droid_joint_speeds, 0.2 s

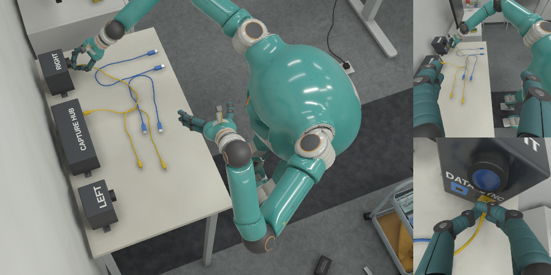R joints 118 92 -122 86 -116 17 -66, 665 -518 46, 74 -9 -67, 26 -88 40, 0, tips 0 -8 144, 12 -4 142, -12 12 146. L joints 91 54 -3 119 -64 83 -94, 366 45 383, -2 -88 -47, -100 6 -8, 126, tips 0 75 145, 12 -74 147, -12 -74 147. Torso joints 393. Base. Camera 696 732 1621, -21 -43 -88, -92 39 3

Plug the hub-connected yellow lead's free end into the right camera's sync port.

[0.01, -0.04, -0.01, -0.05, 0.07, -0.01, -0.05, 1.00, 0.000, 0.033, -0.027, 0.000, -0.026, -0.016, 0.000, -0.025, -0.020, 0.00, 0.00, 0.00, 0.00, 0.00, 0.00, 0.00, 0.00, 0.000, 0.000, 0.000, 0.000, 0.000, 0.000, 0.000, 0.000, 0.000, 0.000, 0.000, 0.000, 0.00]
